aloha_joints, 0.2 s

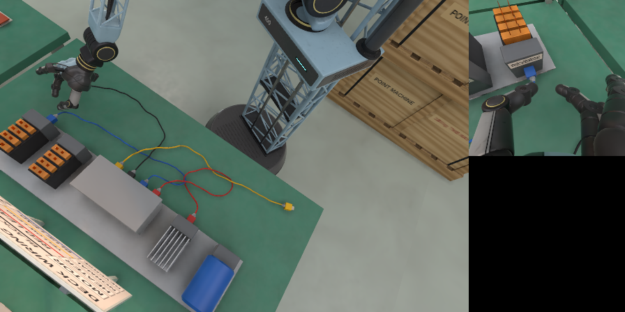R joints 23 64 7 96 -21 -22 89, 888 -219 939, 69 -3 -72, 0 -100 4, 33, tips 0 -29 175, 30 113 166, 0 27 178, -30 114 166. Torso joints 731. Base. Camera 786 493 1825, -37 -25 -90, -84 50 21
[0.407, 1.115, 0.115, 1.667, -0.374, -0.388, 1.560, 0.22, 0.000, -0.029, 0.175, 0.030, 0.113, 0.166, 0.000, 0.027, 0.178, -0.030, 0.114, 0.166, 0.731, 0.000, 0.000, 0.000]

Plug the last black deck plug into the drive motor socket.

[0.294, 1.093, -0.013, 1.701, -0.126, -0.416, 1.574, 0.25, 0.000, -0.032, 0.176, 0.030, 0.124, 0.158, 0.000, 0.030, 0.178, -0.030, 0.119, 0.161, 0.731, 0.000, 0.000, 0.000]
